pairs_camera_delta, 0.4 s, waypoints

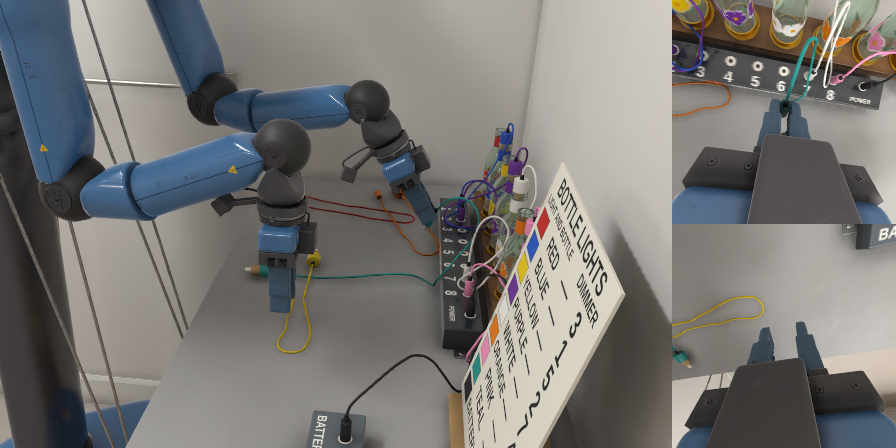R -76 103 1054, -3 91 42, -12 42 -90, 30. L 160 -19 1296, 48 81 33, -11 43 -90, 12. Base. Camera 675, 3 -90 -43

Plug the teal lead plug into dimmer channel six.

R: position x=+0 y=+0 z=+0 | L: position x=+68 y=+24 z=+9 rotation rx=-1.3 ry=+4.2 rz=-9.0 grip=-12 | base forward=+0 left=+0 turn_left=+0.0
